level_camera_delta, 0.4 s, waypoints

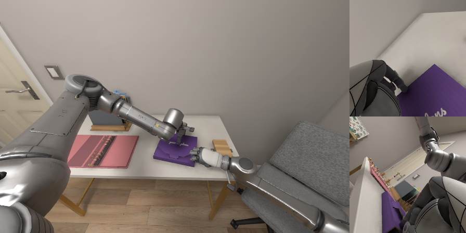R 86 520 362, -54 69 48, -75 -66 10, 0, tips 23 48 87, 19 47 133, 7 47 80, -10 43 71. L 42 515 499, -2 100 -6, -33 -7 -94, 50, tips 11 -6 134, 16 -97 135, 7 -47 80, -11 -43 71. Base. Camera 555, 0 58 82, 100 0 0

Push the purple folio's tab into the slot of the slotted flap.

R500505500499501499500t500500500i502489494m500500500r500500500 L499503498501500500499t500499500i500500499m500500500r500500501 B500500500
